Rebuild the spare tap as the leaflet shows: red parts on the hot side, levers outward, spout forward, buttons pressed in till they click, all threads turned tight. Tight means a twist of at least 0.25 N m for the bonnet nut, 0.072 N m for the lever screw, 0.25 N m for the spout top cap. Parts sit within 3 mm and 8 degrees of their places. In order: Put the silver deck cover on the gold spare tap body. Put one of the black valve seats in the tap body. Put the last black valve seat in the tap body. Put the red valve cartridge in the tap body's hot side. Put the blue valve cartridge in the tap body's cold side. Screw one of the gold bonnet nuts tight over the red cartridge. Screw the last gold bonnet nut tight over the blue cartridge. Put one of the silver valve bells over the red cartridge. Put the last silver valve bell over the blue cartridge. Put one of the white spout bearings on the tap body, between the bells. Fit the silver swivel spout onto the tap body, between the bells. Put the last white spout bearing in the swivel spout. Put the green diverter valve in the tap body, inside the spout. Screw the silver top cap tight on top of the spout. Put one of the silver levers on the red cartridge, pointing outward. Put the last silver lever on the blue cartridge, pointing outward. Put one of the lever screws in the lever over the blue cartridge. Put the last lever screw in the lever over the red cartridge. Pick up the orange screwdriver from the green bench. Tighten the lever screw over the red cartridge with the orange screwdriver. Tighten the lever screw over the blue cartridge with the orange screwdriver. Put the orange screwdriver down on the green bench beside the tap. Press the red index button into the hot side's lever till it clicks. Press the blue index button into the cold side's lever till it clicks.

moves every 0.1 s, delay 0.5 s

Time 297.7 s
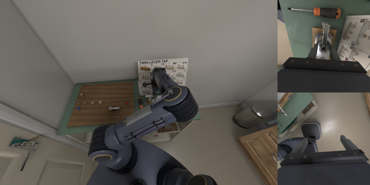C552 R616577274500600500590500457110e572534211 L529657364500600500489500599038e530568292 E525552

L467493493500501500500e492489499
L455498491500501500505e489488501
L450503490e487487505
L447505490e485486508
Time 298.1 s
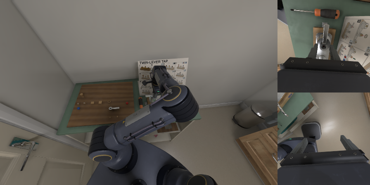C552 R616577274500600500590500457110e572534211 L529653364500600500489500599038e529565291 E525552

L447506490e484487511
L446506490500501500500e483488513
L446506489
L447507489
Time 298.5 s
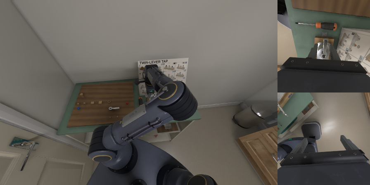C552 R616577274500600500590500457110e572533211 L514650361500600500490500600038e525560290 E525552

L446507490
L446507490500501501500
L447507490
L447508489
